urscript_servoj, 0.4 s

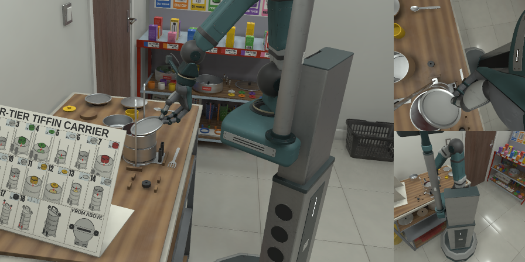R joints -47 -2 143 28 164, 308 260 1050, 37 64 -67, -27 -61 -74, 0, tips 16 38 124, 20 52 124, 5 50 125. Torso joints 701. Base. Camera -460 1215 1620, 50 -74 -45, -81 -58 6
servoj([-0.8228, -0.0378, 2.4946, 0.4879, 2.8680])
rq_move(255)
set_thumb([0.016, 0.038, 0.124])
set_index([0.020, 0.052, 0.124])
set_middle([0.005, 0.050, 0.125])
set_torso([0.701])
set_base([0.000, 0.000, 0.0000])

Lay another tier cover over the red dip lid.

servoj([-0.8205, -0.0220, 2.5529, 0.2752, 2.8700])
set_thumb([0.015, 0.051, 0.120])
set_index([0.020, 0.045, 0.122])
set_middle([0.005, 0.042, 0.121])
set_base([0.000, 0.000, -0.0004])
